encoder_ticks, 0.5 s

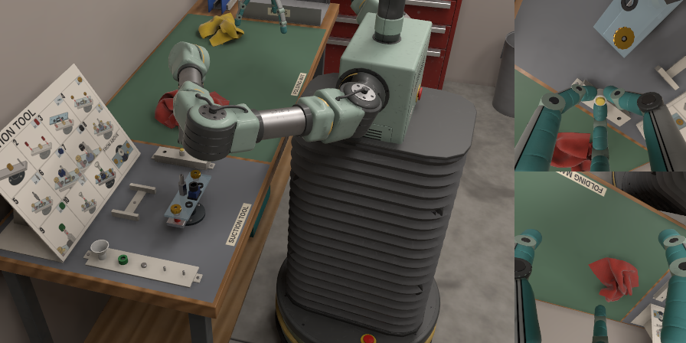R joints 112 41 -77 109 -118 141 110, 410 -192 1058, 0 0 -100, 0 100 0, 142, tips 0 -82 147, 71 41 147, -71 41 147. L joints 109 55 -100 118 -114 109 104, 424 270 912, 1 0 -100, 22 98 0, 10, tips 0 13 146, 11 -7 146, -11 -7 146. Torso joints 249. Base. Camera -156 1327 1784, 28 -73 -63, -93 -36 0
3326,2513,1171,3289,703,3648,3302,142,0,-82,147,71,41,147,-71,41,147,3287,2679,911,3393,755,3291,3232,10,0,13,146,11,-7,146,-11,-7,146,249,0,0,2048

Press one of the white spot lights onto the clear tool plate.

3326,2513,1170,3288,702,3648,3301,142,0,-82,147,71,41,147,-71,41,147,3439,2870,862,3370,696,3478,3116,0,0,1,140,-5,3,136,4,3,137,249,0,0,2048
